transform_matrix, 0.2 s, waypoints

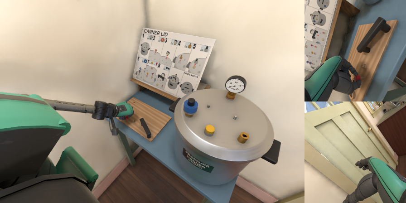R 365 -452 282, 96 22 -16, 23 -97 6, 96, tips 15 -12 123, 21 106 124, 4 106 125, -13 107 122, -28 104 102. L 390 490 43, 16 39 -91, -93 37 0, 3, tips 15 -34 124, 16 -60 125, 6 -43 73, -10 -40 65, -21 -39 59. Base. Head 38 38. Camera 121 53 605, 55 48 -69, 61 -79 -7
right matrix: 0.147 0.230 0.962 0.365 0.097 -0.971 0.217 -0.452 0.984 0.062 -0.165 0.282; gripper: 0.096; thumb: 0.015 -0.012 0.123; index: 0.021 0.106 0.124; middle: 0.004 0.106 0.125; ring: -0.013 0.107 0.122; little: -0.028 0.104 0.102
left matrix: -0.337 -0.927 0.162 0.390 -0.841 0.374 0.392 0.490 -0.424 -0.004 -0.906 0.043; gripper: 0.003; thumb: 0.015 -0.034 0.124; index: 0.016 -0.060 0.125; middle: 0.006 -0.043 0.073; ring: -0.010 -0.040 0.065; little: -0.021 -0.039 0.059
base: 0.000 0.000 0.000
head: 0.659 0.661

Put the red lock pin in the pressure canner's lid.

left matrix: -0.337 -0.927 0.162 0.390 -0.840 0.374 0.392 0.491 -0.424 -0.004 -0.906 0.044; gripper: 0.000; thumb: 0.016 -0.044 0.121; index: 0.017 -0.050 0.122; middle: 0.007 -0.043 0.070; ring: -0.010 -0.040 0.062; little: -0.020 -0.040 0.056
